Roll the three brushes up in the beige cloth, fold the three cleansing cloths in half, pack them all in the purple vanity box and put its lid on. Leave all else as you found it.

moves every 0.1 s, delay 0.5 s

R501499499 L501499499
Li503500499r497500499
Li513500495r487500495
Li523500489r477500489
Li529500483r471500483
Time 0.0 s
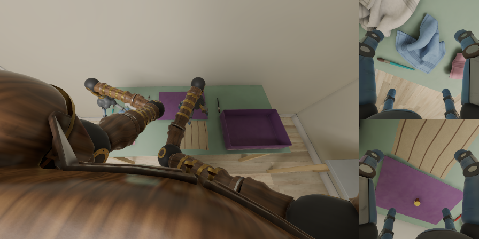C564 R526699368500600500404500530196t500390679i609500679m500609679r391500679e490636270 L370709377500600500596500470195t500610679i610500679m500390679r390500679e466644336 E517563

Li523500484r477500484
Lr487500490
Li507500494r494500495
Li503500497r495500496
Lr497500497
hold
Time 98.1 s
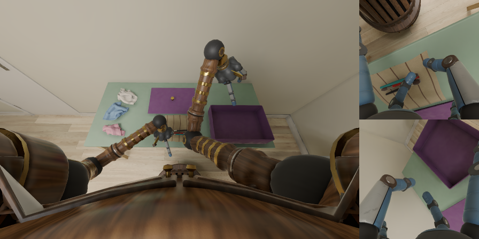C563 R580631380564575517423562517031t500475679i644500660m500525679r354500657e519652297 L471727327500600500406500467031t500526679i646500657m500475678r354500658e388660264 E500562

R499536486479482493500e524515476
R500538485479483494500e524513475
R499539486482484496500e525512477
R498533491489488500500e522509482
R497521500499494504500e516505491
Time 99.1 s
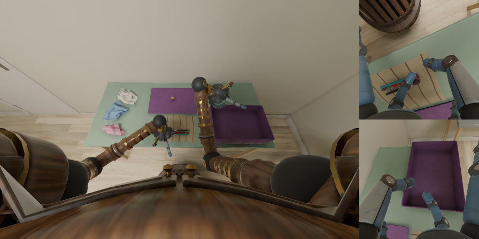C563 R578666372573566514459560431031t500475679i644500660m500525679r354500657e546670273 L471727328500600500406500467031t500526679i646500657m500475678r354500658e388660264 E500562

R493501509510503510500e509499503
R492502508509503510500e509500502
R491502507509503511500e508500501
R491501507509503511500e508501501
R491501506508503511500e509500500
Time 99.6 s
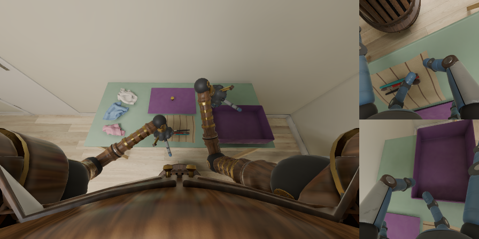C563 R574670378563574524449563442031t500475679i644500660m500525679r354500657e551671273 L471727328500600500406500467031t500526679i646500657m500475678r354500658e388660264 E500562

R490501505507503512500e509500500
R489501504507503512500e509500499
R488501503507503512500e508501499
R488501502506503512500e508501499
R488501501505503512500e508501499
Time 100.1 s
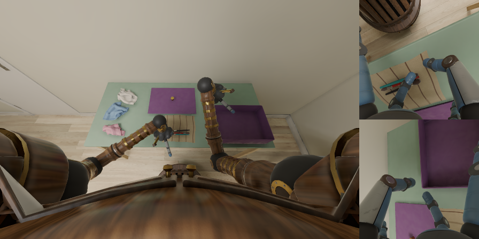C563 R569671383551579534434561457031t500475679i644500660m500525679r354500657e555671273 L471727328500600500406500467031t500526679i646500657m500475678r354500658e388660264 E500562

R487501501505504512500e508500498
R486501500505504512500e508500499
R484499501504503512500e508500500
R482497503504501513500e509499503
R478494506503500513500e512497508
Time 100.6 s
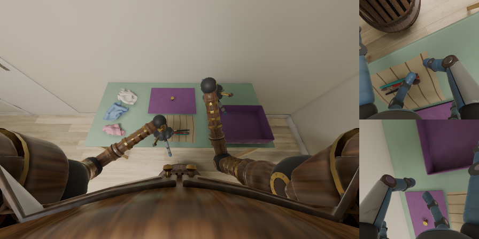C563 R561673386535584542419550469031t500475679i644500660m500525679r354500657e560671273 L471727328500600500406500467031t500526679i646500657m500475678r354500658e388660264 E500562

R475490508503498512500e515496514
R473488510502496511500e518494519
R472488509501495510500e522492521
R474490507500494509500e525490521
R477494503499494508500e526489519
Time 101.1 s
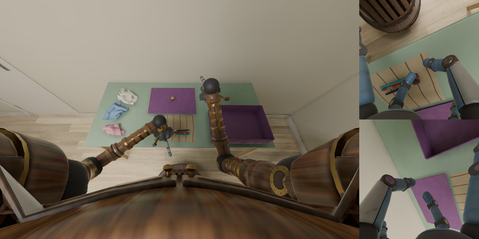C563 R552673388519586547408532478031t500475679i644500660m500525679r354500657e564671272 L471727328500600500406500467031t500526679i646500657m500475678r354500658e388660264 E500562

R480498498497494507500e528489517
R484502494495495507500e529488515
R488505490494496506500e530488513
R492509487493496505500e531488510
R495513484492497504500e531487508
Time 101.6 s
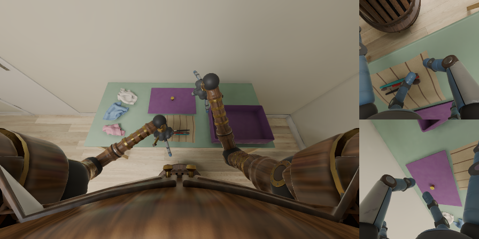C563 R537668393500586551405515473031t500475679i644500660m500525679r354500657e574668281 L471727328500600500406500467031t500526679i646500657m500475678r354500658e388660264 E500562

R499515481490497504500e531486507
R502518478489498503500e531486505
R505520475488499502500e531486503
R508522472488500501500e531485502
R510522470487502501500e530485501
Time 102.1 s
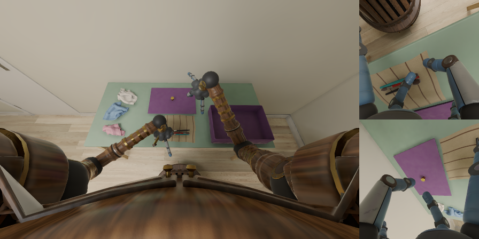C563 R528670389487589543406503465031t500475679i644500660m500525679r354500657e589662287 L470727328500600500406500467031t500526679i646500657m500475678r354500658e388660264 E500562

R510521468487504501500e528485501
R507518468488506500500e525485502
R503514471490508499500e519486504
R499510475493509498500e514487506
R497507478495509498500e511489507
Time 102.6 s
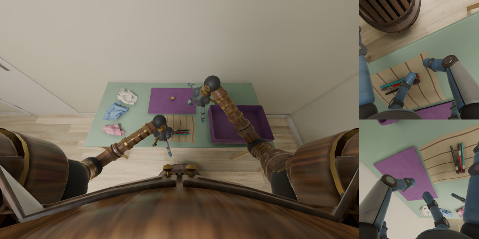C563 R528681376482595525407492464031t500475679i644500660m500525679r354500657e605655287 L470727328500600500406500467031t500526679i646500657m500475678r354500658e388660264 E500562

R496505480495509498500e508491507
R497504482496509498500e507492507
R496504482497508498500e506492507
R497504482498508498500e506492506
R497504483498508498500e505493505
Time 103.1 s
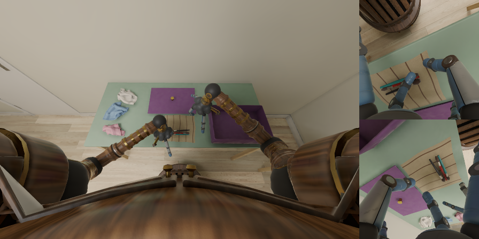C563 R531691360485598510403487479031t500475679i644500660m500525679r354500657e617649287 L470727328500600500406500467031t500526679i646500657m500475678r354500658e388660264 E500562

R498504484498508498500e505493505
R498503484498508499500e505493505
R499503484498507499500e505494505
R501504485498507498500e504494505
R500504485498506498500e503494504
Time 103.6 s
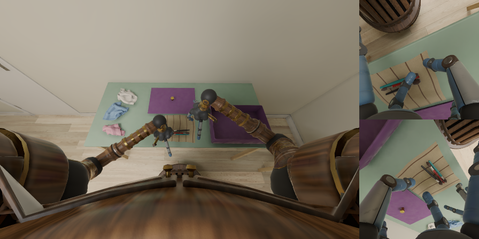C563 R529693350490599506401490497031t500475679i644500660m500525679r354500657e622644289 L470727328500600500406500467031t500526679i646500657m500475678r354500658e388660264 E500562

R500503485498506499500e503494504
R501503486498506499500e504495504
R502503487498506498500e503496503
R501502488499505498500e502496503
R501502489499505499500e503496503
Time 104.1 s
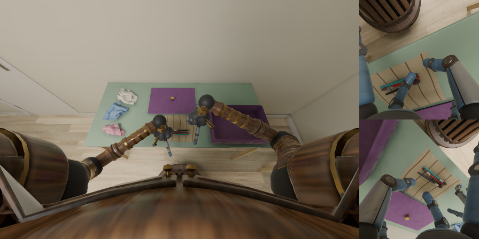C563 R529696342494600504401493512031t500475679i644500660m500525679r354500657e625641291 L470727328500600500406500467031t500526679i646500657m500475678r354500658e388660264 E500562

R501502489499505499500e503496503
R501501490499504499500e502496503
R501501491499503499500e501497502
R501502492499503499500e501497502
R501501493499503499500e501498502
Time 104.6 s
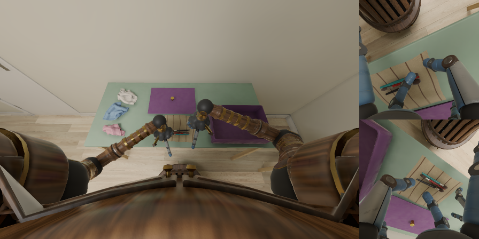C563 R530698335497600502403496523031t500475679i644500660m500525679r354500657e627638292 L470727328500600500406500467031t500526679i646500657m500475678r354500658e388660264 E500562

R501501493499503499500e501498502
R501501494e501498502
R501500495500501500500e501498501
R501500496500502500500e501499501
hold
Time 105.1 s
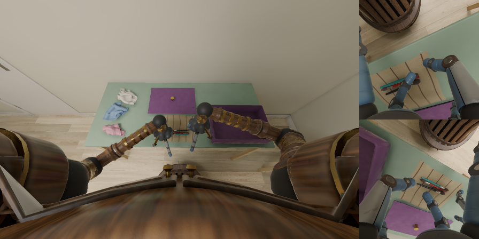C563 R530699330499600501405499531031t500475679i644500660m500525679r354500657e628637293 L470727328500600500406500467031t500526679i646500657m500475678r354500658e388660264 E500562

hold
hold
hold
hold
R499499498
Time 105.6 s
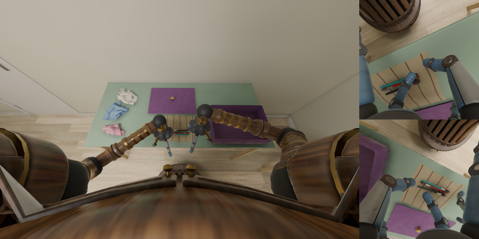C563 R531700327500600500406500535031t500475679i644500660m500525679r354500657e629635293 L470727328500600500406500467031t500526679i646500657m500475678r354500658e388660264 E500562

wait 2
R499501499
R499504499 L500500499
R498507499 L500502499
R497514499 L500503499
R497520499 L500504500
R496526499 L500506500
